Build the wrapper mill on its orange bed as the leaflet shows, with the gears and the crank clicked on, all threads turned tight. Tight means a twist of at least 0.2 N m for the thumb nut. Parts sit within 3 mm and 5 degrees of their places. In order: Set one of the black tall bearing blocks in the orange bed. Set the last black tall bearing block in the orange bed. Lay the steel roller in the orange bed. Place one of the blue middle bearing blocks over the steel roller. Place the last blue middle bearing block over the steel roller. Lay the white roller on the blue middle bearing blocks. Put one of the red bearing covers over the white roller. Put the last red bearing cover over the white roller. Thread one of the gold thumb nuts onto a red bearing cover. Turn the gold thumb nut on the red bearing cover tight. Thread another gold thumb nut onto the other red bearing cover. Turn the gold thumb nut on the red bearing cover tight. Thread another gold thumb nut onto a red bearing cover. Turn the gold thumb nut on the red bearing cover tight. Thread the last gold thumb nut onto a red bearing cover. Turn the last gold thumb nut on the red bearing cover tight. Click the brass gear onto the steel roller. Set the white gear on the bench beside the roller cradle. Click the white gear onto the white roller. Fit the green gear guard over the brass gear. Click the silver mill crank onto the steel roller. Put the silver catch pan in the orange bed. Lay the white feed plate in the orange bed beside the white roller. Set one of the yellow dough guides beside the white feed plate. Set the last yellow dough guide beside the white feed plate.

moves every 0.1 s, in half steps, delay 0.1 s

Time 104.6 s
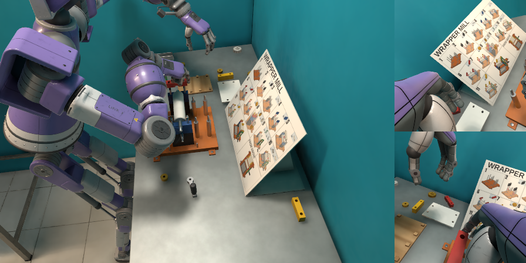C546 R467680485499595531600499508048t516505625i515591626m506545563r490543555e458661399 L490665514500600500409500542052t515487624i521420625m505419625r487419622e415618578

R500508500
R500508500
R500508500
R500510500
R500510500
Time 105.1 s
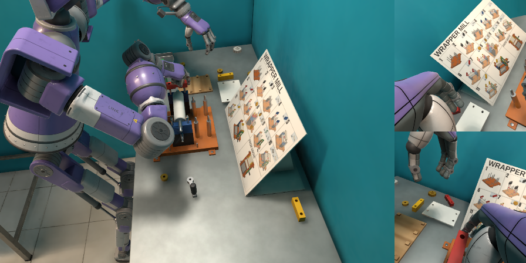C546 R467682485499595531600499508048t515505625i515591626m506545563r490543555e457662399 L490665514500600500409500542052t515487624i521420625m505419625r487419622e415618578

R500510500
R500510500
R500512500
R500512500
R500510500
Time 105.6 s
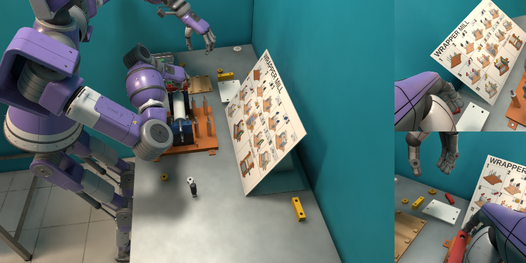C546 R467685485499595531600499508048t515505625i515591626m506545563r490543555e456664397 L490665514500600500409500542052t515487624i521420625m505419625r487419622e415618578

R500510500
R500512500
R500512500
R500510500
R500510500
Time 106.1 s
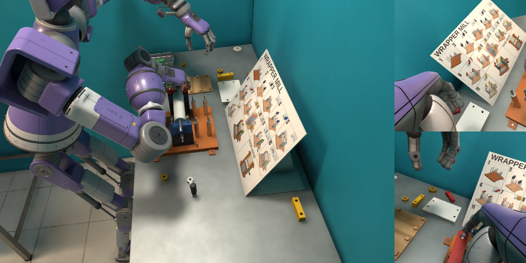C546 R467688485499595531600499508048t515505625i515591626m506545563r490543555e454665397 L490665514500600500409500542052t515487624i521420625m505419625r487419622e415618578

R500510500
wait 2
R500504502
Lt500502501i499496501m499505499r500501499
Lt499510501i497488501m500517489r501515495
Lt500518500i496480500m501531472r502534478
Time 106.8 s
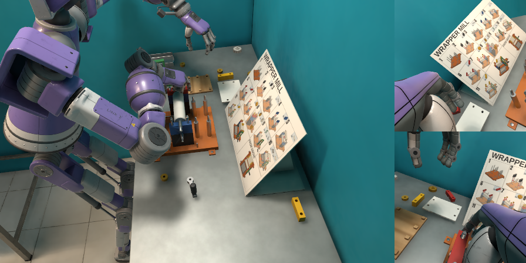C546 R467689485499595531600499508048t515504625i515591626m506545563r490543555e454665396 L490665514500600500409500542053t515488625i521419626m504421625r487420622e415618578

Lt500521498i495480497m502530459r502536459
Lm502516466r500522457
Lt500508498m501505480r500507473
Lm500501491r501502489
Lr501501494
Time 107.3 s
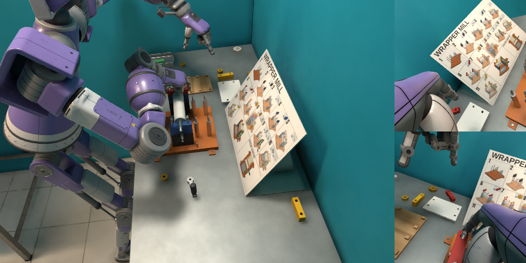C546 R467689485499595531600499508048t515504625i515591626m506545563r490543555e454665396 L490665514500600500409500542069t515512623i515399625m506456577r489460572e415618578

Rt501529497i502471498 Lr501499495
R500502500t500514500i501486501 L514510503498492500500
Rt500499500i500500501 L534524506494478500500
Ri500501500 L558544509490462497500
R500500502t500498500i500501500 L577556512488450497500
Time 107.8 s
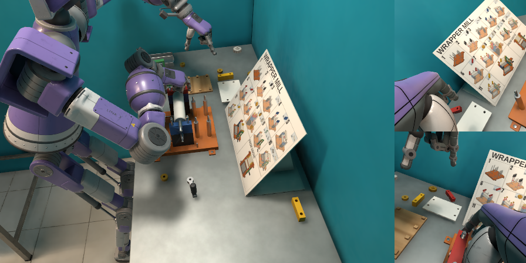C546 R467688485499595531600499508050t515504625i515592626m506545563r490543555e454665396 L493667515500600498407501536070t515512623i515399625m506456574r490459566e416619577

Rt500498500i500501500 L587564513486442495500
Rt500497500i500503500 L591568513486440495500
R500488498t500494500i500506500m500499505r500498504e510488501 L589568513486440495500
R502470498498498500500t500494500i500504500m500500506r500499505 L593568513484438495500e561544449
R515448487494494498500i500501500m500500506r500499505 L593568513486438495500e561544441
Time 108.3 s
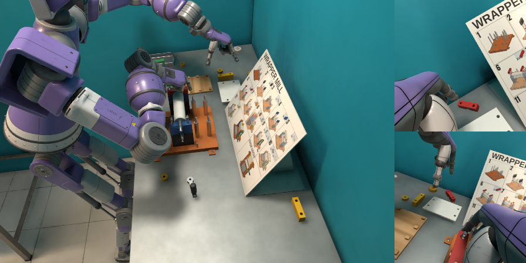C546 R467687485499595531600499508059t515497625i515599626m506544566r490542557e456663397 L517684518507599486402504482070t515512623i515399625m506456574r490459566e433631566

R534434472488488495500i500499500m500500506r500499506 L591568513486438495500e562546431
R553430451482482491500m500499505 L590568511486438495500e562548421
R565432437477476489500r500499504 L590564511486440495500e561544413
R568444426475474489500 L576558508488448495500e553536413
R565450413476474491500m500500501 L560546507492458496500
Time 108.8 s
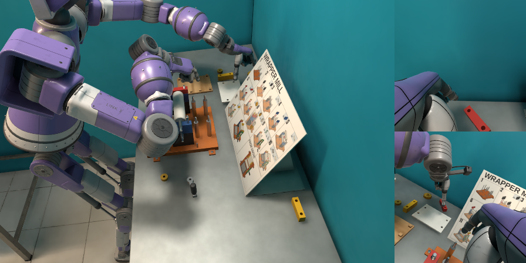C546 R477672476501598519598495520061t515494625i515598626m506543573r490541565e462651390 L539700520518596480422502438070t515512623i515399625m506456574r490459566e445640551

R555464405480476493500 L536526506496474496500
R548474394482476495500 L516514503
R540484390486478499500
R536492384490478501500
R530502383494480504500
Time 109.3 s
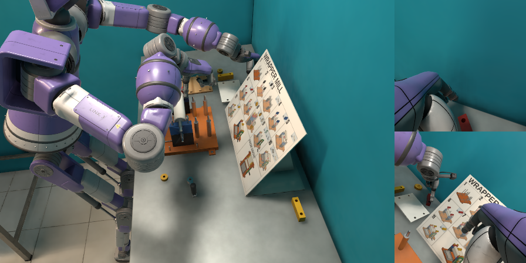C546 R492663449505600502590495542061t515494625i515599626m506543574r490540566e457638366 L548706522524595480436500423070t515512623i515399625m506456574r490459566e451644539

R528506383498482504500
R522510397500484506500
R516508421500488504500
R511506451500492502500
R505504480 L500500500
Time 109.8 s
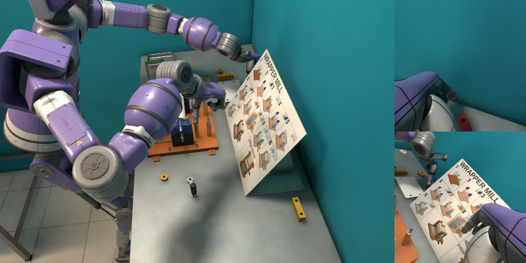C546 R498665421501600500583499556061t515494625i515599626m506543574r490540566e437631344 L548706521524595481436500423070t515512623i515399625m506456574r490459566e451644539

hold
hold
hold
hold
L498514500500498500500
L498530502
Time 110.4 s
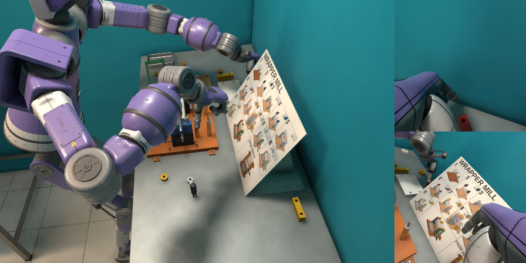C546 R498665419501600500582499557061t515494625i515599626m506543574r490540566e437631344 L548706521524595481436500423070t515512623i515398625m506456574r490459566e451644539

L498540502
L500540502498498500500
L498538502
L500530500
L500522500
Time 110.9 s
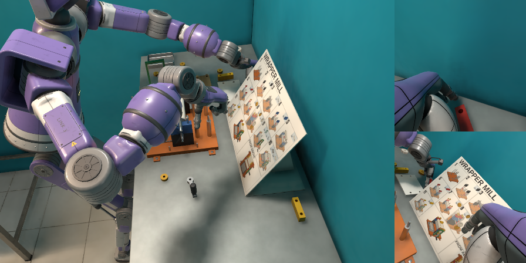C546 R498665420501600500582499557061t515494625i515599626m506543574r490540566e437631344 L547716522524595480437499422070t515512623i515398625m506456574r490459566e451649535

L500514500
hold
hold
hold
Lt500492502i500502501
Lt500490502i500505501
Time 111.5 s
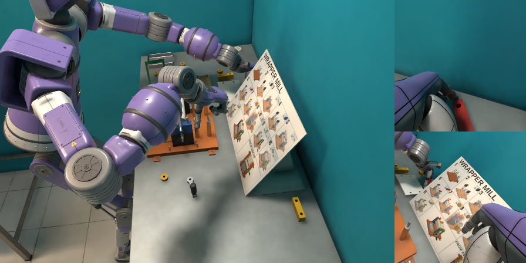C546 R498665420501600500582499557061t515494625i515599626m506543574r490540566e437631344 L547719522524595480437500422070t515512623i515398625m506456574r490459566e451649534

Li500504500
Lt500495500i500503500
Lt500497500i500503500
Lt500497500i500504500
Lt500496500
Li500503500
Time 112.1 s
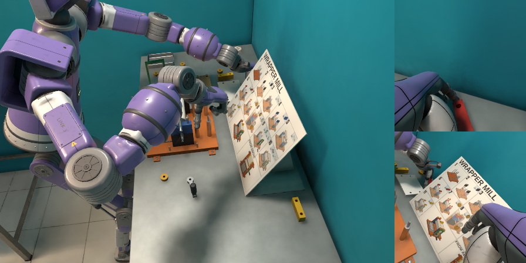C546 R498665420501600500582499557061t515494625i515599626m506543574r490540566e437631344 L547719522524595480437500422054t515501625i515406626m506456574r490459566e451649534

Lt500497500i500504500
Lt500496500
Lt501484500i501515500m500500497r500500497
Lt501473499i501526499
Lt501470498i501529498m500500497r500500497
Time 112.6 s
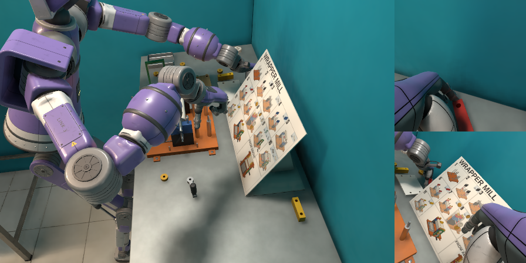C546 R498665420501600500582499557061t515494625i515599626m506543574r490540566e437631344 L547719522524595480437500422049t515497625i515409625m506456573r490459565e451649534

Lt501469497i502531497m500500497r500500497
Lm500500497r500500497
Lt502469497m500500497r500500497
Lm500500497r500500497
L500498498
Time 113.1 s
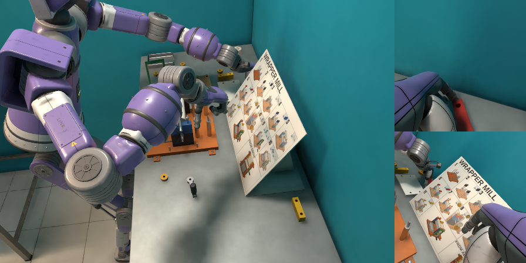C546 R498665420501600500582499557061t515494625i515599626m506543574r490540566e437631344 L547719522524595480437500422048t515496625i515410625m506456568r490459560e451649534

L498482498m500500497r500499497
L496460496500502500500
L483442483500506500500m500500497e492474542
L468432466500510500500m500499498r500499499e487470551
Re502494500 L451428451500514500500
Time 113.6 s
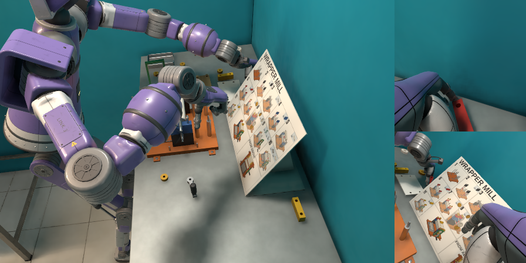C546 R498665420501600500582499557061t515494625i515599626m506543574r490540566e437631344 L546711520524595480436500423048t515496625i515410625m506456564r490458557e450647539

L439426439500518502500
L434432432500520502500
L432438428500522500500
L428452426498524500500
L426460422498524502500e493488516
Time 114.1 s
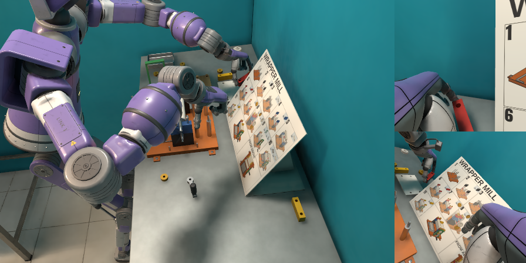C546 R498665420501600500582499557061t515494625i515599626m506543574r490540566e437630344 L529692503521595476424501436049t515496625i515410625m506455563r490457556e445641551

L420472418500524502500e498490508
L418480415500524502500e500498500
L418484415498526502500e502504494
L418486415498526502500e509506488
L418486415500526500500e513508481
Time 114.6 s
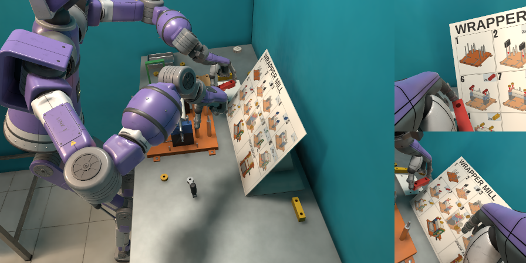C546 R498665420501600500582499557061t515494625i515599626m506543574r490540566e437630344 L508686481515595472411500454049t515496625i515410625m506455563r490457556e445640551

R500498500 L417482411500526500500e517508473
L419478413500526500500e522506465
L418476415500526502500e526506459
L422472418498524502500e529504453
L424466420498524502500e531500446
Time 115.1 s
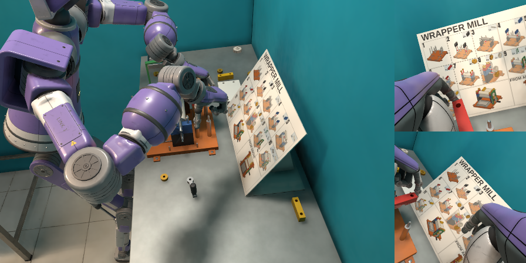C546 R498665420501600500582499557061t515494625i515599626m506543574r490540566e437630344 L488681461509595469404500473049t515496625i515410625m506455563r490457556e449642544

L432470428500522500500e529500443
L441482439500518500500e523502449
L462506460500512500500
L483524483
L494522496
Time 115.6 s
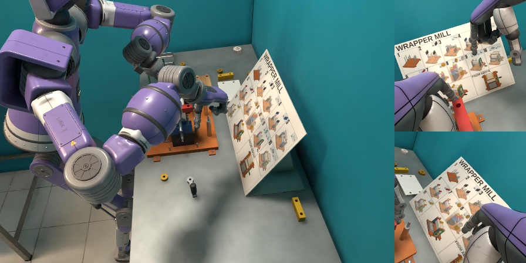C546 R498665419501600500582499557061t515494625i515599626m506543574r490540566e437630344 L472676444504595468401500490049t515496625i515410625m506455563r490457556e456643531

hold
L500500500
hold
hold
L500502502498502500500
L500504502
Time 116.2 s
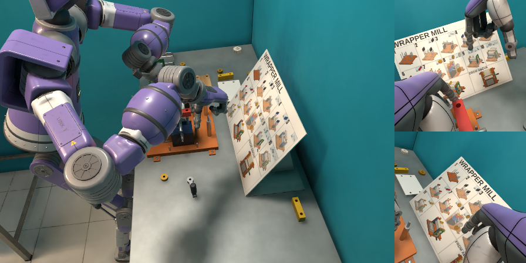C546 R498665420501600500582499557061t515494625i515599626m506543574r490540566e437630344 L471679444503594467400500491049t515496625i515410625m506455563r490457556e455644531

L498506502
L498506500
L500506500
L500506500
L500506500
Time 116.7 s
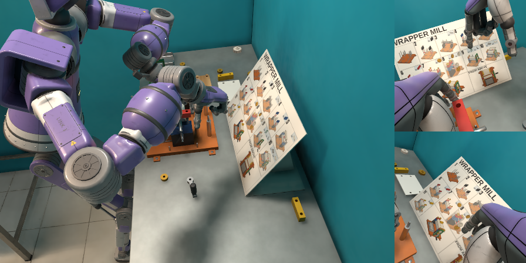C546 R498665420501600500582499557061t515494625i515599626m506543574r490540566e437630344 L471680444503594467400500491049t515496625i515410625m506455563r490457556e454645532

L500508500
L500510500
L500512500
L500510500
L500510500
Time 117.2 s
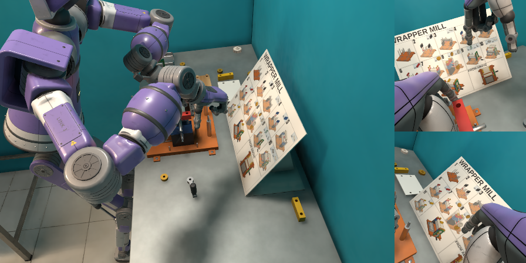C546 R498665420501600500582499557061t515494625i515599626m506543574r490540566e437630344 L471682444503594467400500491049t515496625i515410625m506455563r490457556e453646532

L500510500
L500510500
L500512500
L500514500
L500510500
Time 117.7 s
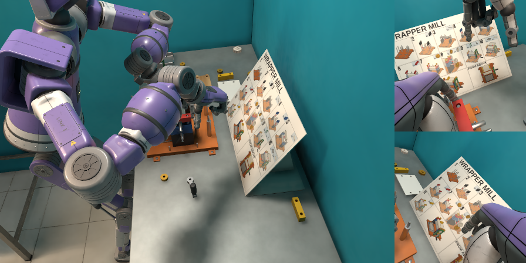C546 R498665420501600500582499557061t515494625i515599626m506543574r490540566e437630344 L471685444503594467400500491049t515496625i515410625m506455563r490457556e453648533

L500510500
L500510500
L500510500
L500510500e502498500
L500510500
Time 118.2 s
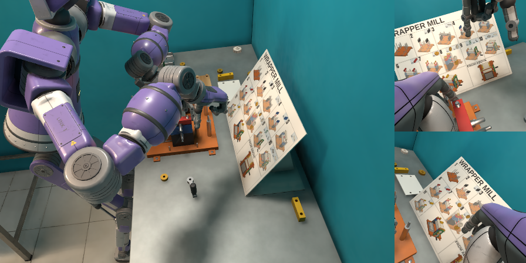C546 R498665420501600500582499557061t515494625i515599626m506543574r490540566e437630344 L471688444503594467400500491049t515496625i515410625m506455563r490457556e452649533

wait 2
L500504500
hold
Lt501477499i502523499
L500502500t500492500i500508500
Lt500501500i500499500
L500500500t500501500i500499500
Lt500502500i500499500
Lt500502500i500498500
L500496500t500505500i500495500m500500502r500501502
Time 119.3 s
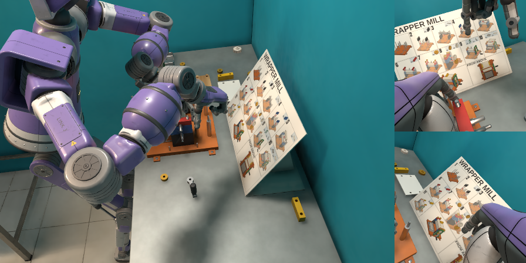C546 R498665420501600500582499557061t515494625i515599626m506543574r490540566e437630344 L471689444503594467400500491054t515500624i515407625m506455563r490457556e452649533

L502480500t500505500i500494500m500501506r500501505
L504462504496498500500m500500506r500501505
L519448523484496501500t500502500i500499500m500500506r500501506
L534442544470492500500m500500505r500501505
L548444569456488500500m500501504e438478613
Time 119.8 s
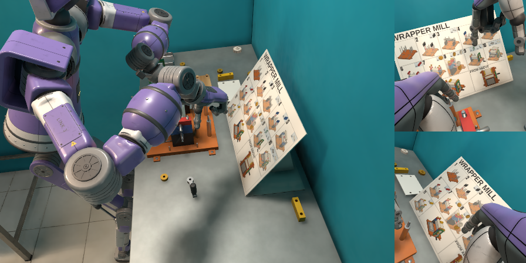C546 R498665419501600500582499557061t515494625i515599626m506543574r490540566e437630344 L475678448504590457401499488062t515505624i515401625m506456571r490460564e449646541

L550456583452484501500r500500502e417480620
L539470598462476506500m500500501e410476609
L522480603475470511500m500500501e419470584
L508488613489464519500e428462570
L496496616499462524500e435460559
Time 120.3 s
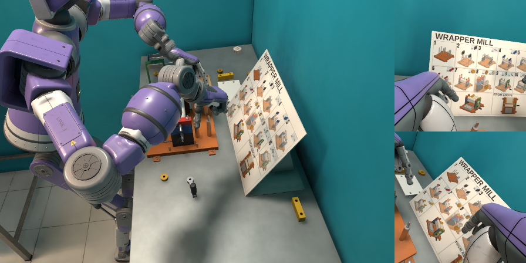C546 R498665420501600500582499557061t515494625i515599626m506543574r490540566e437630344 L483670472511575435407486467061t515505624i515401625m506457574r490460566e429639566

L491498624503460526500e435454551
L491500624504460528500e437452545
L492500620504462528500
L491500622504460528500
L492502620506460528500
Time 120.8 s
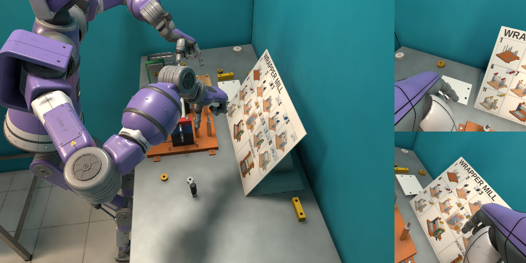C546 R498665420501600500582499557061t515494625i515599626m506543574r490540566e437630344 L481670501514580441427468440061t515505624i515401625m506457574r490460566e415629576

L492506618509460527500
L488516612511462525500
L486524607513462523500
L484534603515462523500
L482542603519460521500
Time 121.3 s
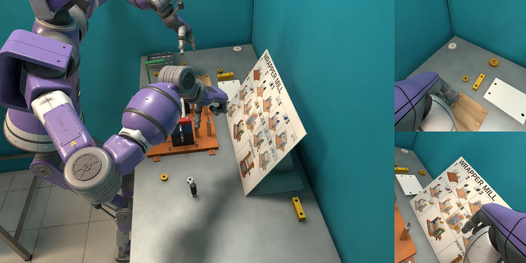C546 R498665420501600500582499557061t515494625i515599626m506543574r490540566e437630344 L478674531514587453461461416061t515505624i515401625m506457574r490460566e403623581

L481552599523460521500
L481558595525462521500
L479566589527464519500e514516495
L477576587531464520500e522518493
L477576583531464518500
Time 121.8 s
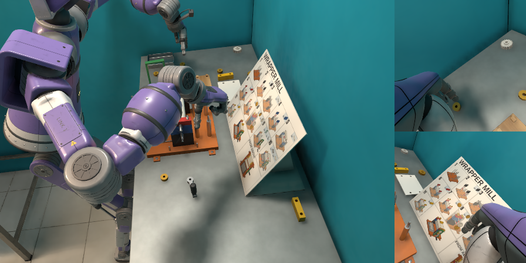C546 R498665420501600500582499557061t515494625i515599626m506543574r490540566e437630344 L472690558509597477499477403061t515505624i515401625m506457574r490460566e402624581

L480572575529466516500
L485562561525474513500
L487546547519480511500
L495524526
L498510508504496502500
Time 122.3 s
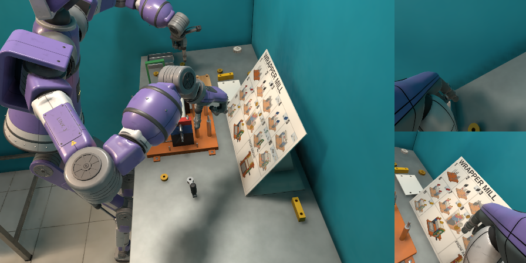C546 R498665420501600500582499557061t515494625i515599626m506543574r490540566e437630344 L468705575500600499525499403061t515505624i515401625m506457574r490460566e409631578

hold
hold
L500504500t500497500i500503500
L498510500t500492500i500509500
L496518500t500488500i500512500
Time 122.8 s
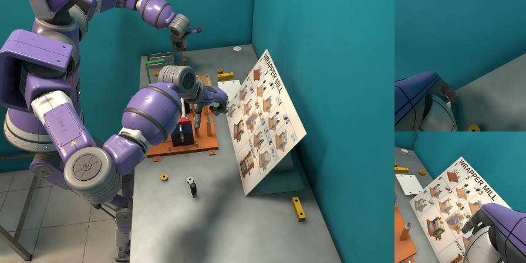C546 R498665420501600500582499557061t515494625i515599626m506543574r490540566e437630344 L468706575500600500525500403058t515503625i515404625m506457574r490460566e409632578

L496524500t500489500i500512500
L496534500t500489500i500512500
L496540500502500498500t500489500i500511500
L498540500t500491500i500505500
L498534502t500498500i500503500
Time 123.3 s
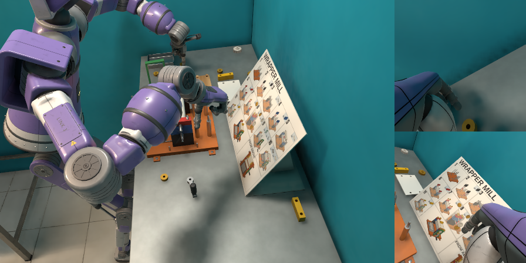C546 R498665420501600500582499557061t515494625i515599626m506543574r490540566e437630344 L467714575500600500525500403031t515486625i515423625m506457574r490460566e410635577

L500524500t500498500
L500516500i500504500
L500508500t500489498i501513498m500500498r500500498
Lt500497500i500503500m500499500r500501500
Lt500501500i500496500m500500501r500500501
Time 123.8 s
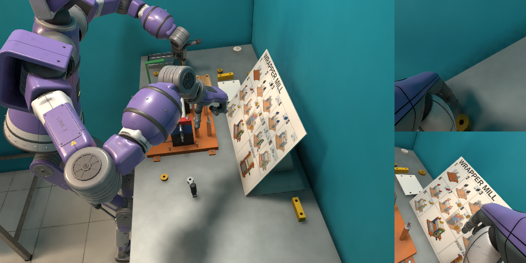C546 R498665420501600500582499557061t515494625i515599626m506543574r490540566e437630344 L467719575500600501525500403019t515478624i516432625m506457573r490460565e411637576

Li499493501m500500501
Lt500498500i500502500
Lt500495500
Lt500495500i500505500
Lt500495500i500504500
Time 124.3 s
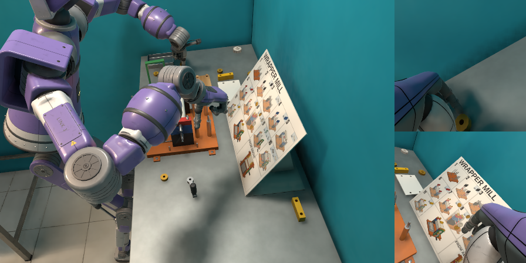C546 R498665420501600500582499557061t515494625i515599626m506543574r490540566e437630344 L466719575500600501525500403018t515477624i516430625m506457574r490460566e411637576

Li499504500
Lt500496500i500505500
Lt500496500i500505500
Lt499496500i500505500
Lt500498499i500503499
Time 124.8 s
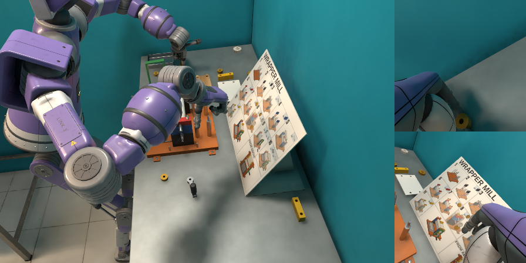C546 R498665420501600500582499557061t515494625i515599626m506543574r490540566e437630344 L467719575500600501525500403012t515472625i515435626m506457574r490460566e411637576

Lt501492497i501509497m500500498r500500498
Lt502485495i502514495m500500497r500500497
Lt502483495i502515495m500500497
Lm500500497r500500497
Lm500500497r500500497
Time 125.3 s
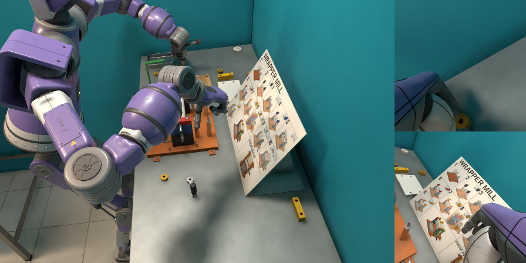C546 R498665420501600500582499557061t515494625i515599626m506543574r490540566e437630344 L466719575500600501525500403009t515471624i515437625m506456571r490459563e411637576

Lm500500497r500500497
Lm500500497r500500497
hold
L500496500m500500497r500499497
L500480498
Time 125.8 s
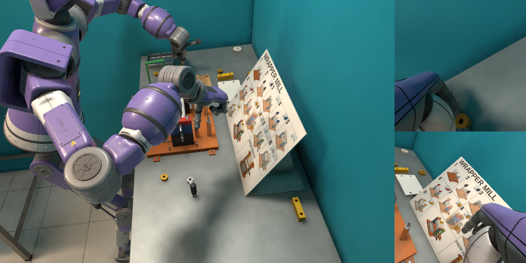C546 R498665420501600500582499557061t515494625i515599626m506543574r490540566e437630344 L466719575500600501525500403009t515471624i515437625m506456566r490459558e411637576

L502462494498504502500m500500497
L505444480492514504500m500499498r500499499
L510434464486526507500
L513430445479538509500
L518432431475548511500e498468508
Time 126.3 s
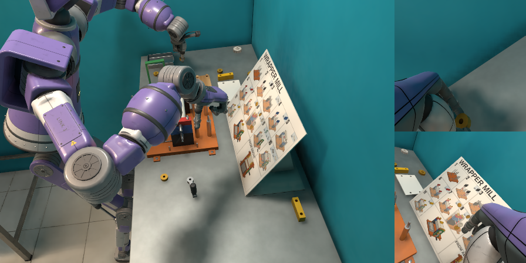C546 R498665420501600500582499557061t515494625i515599626m506543574r490540566e437630344 L468707570497600494512494401010t515471624i515437625m506455563r490458556e409633578

L518434427473552513500
L518438427473554513500
L516446429475554509500
L514452429478554507500
L512458429480556505500
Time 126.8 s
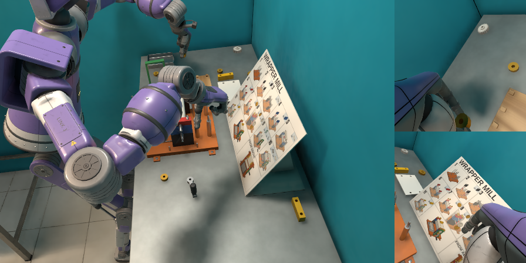C546 R498665420501600500582499557061t515494625i515599626m506543574r490540566e437630344 L472689548478595477464470412010t515471624i515437625m506455563r490458556e410626579

L512460429480558503500
L510464430482556501500
L510466430482558499500
L508470434484558499500
L506472434484558497500e518490495
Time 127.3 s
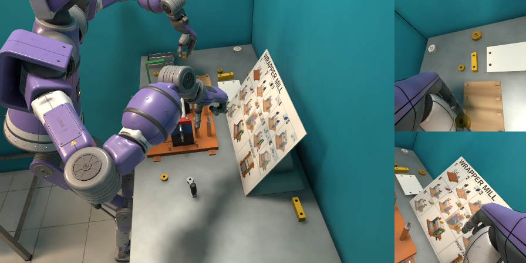C546 R498665420501600500582499557061t515494625i515599626m506543574r490540566e437630344 L473681532466591477429459443010t515471624i515437625m506455563r490458556e413626578

L503472436486556493500e516492495
L503474438486556491500
L501476438489556489500
L503478440489558487500
L501480440489558485500
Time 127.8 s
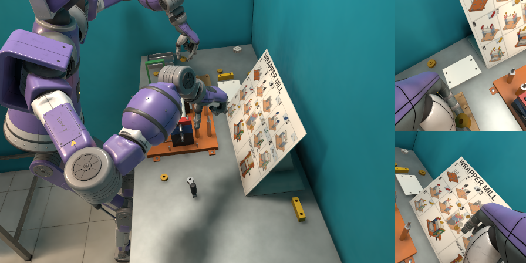C546 R498665420501600500582499557061t515494625i515599626m506543574r490540566e437630344 L474674515463592486408461492010t515471624i515437625m506455563r490458556e417625576

L499482444491556483500
L497486442491556479500
L499492446493554480500
L497498448495554478500
L497502448495554476500e510506495
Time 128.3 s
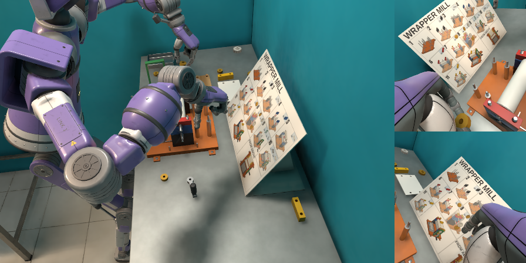C546 R498665420501600500582499557061t515494625i515599626m506543574r490540566e437630344 L474670501474596496412477541010t515471624i515437625m506455563r490458556e421627574

L495506448493554474500
L495510450495552474500
L496518458495546476500
L498524464495538480500
L497530478497524488500
